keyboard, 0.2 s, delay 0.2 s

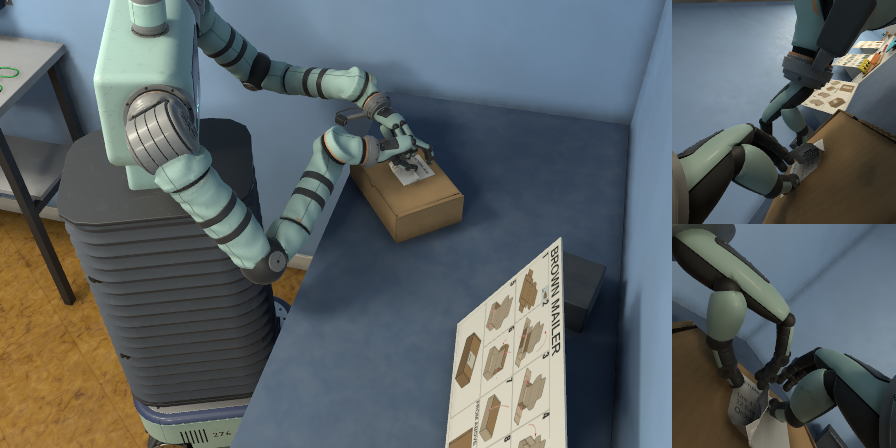R 131 1075 1264, 58 81 10, 79 -59 14, 21, tips 11 27 102, 18 60 106, 3 60 105. L 105 1079 1301, 38 76 -53, -44 65 62, 11, tips 11 -29 104, 17 -53 106, 3 -53 105. Base. Camera 1173, -3 70 71, 100 4 0

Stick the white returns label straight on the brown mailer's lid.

R> a17 f1 s3 z17 thumb 1 -4 0 L> z33
